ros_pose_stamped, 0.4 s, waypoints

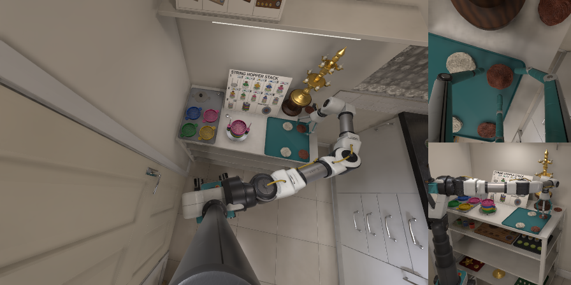R 395 -754 33, 0 -1 -100, -56 -83 0, 81, tips 0 -47 200, 41 23 200, -41 24 200. Base. Camera 47 -23 1017, 33 -5 -94, -17 -99 -1
pose: {position: {x: 0.3950, y: -0.7543, z: 0.0332}, orientation: {x: 0.956, y: -0.295, z: 0.000, w: 0.003}}
gripper: {position: 0.0812}
thumb: {thumb_x: 0.0000, thumb_y: -0.0471, thumb_z: 0.1996}
index: {index_x: 0.0405, index_y: 0.0232, index_z: 0.2000}
middle: {middle_x: -0.0408, middle_y: 0.0238, middle_z: 0.1999}
base: {forward: 0.0000, left: 0.0000, turn_left: 0.000}

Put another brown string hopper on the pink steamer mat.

pose: {position: {x: 0.3959, y: -0.7560, z: 0.0156}, orientation: {x: 0.956, y: -0.295, z: 0.000, w: 0.002}}
gripper: {position: 0.0814}
index: {index_x: 0.0404, index_y: 0.0233, index_z: 0.2000}
middle: {middle_x: -0.0407, middle_y: 0.0239, middle_z: 0.1999}
base: {forward: 0.0000, left: -0.0001, turn_left: 0.000}
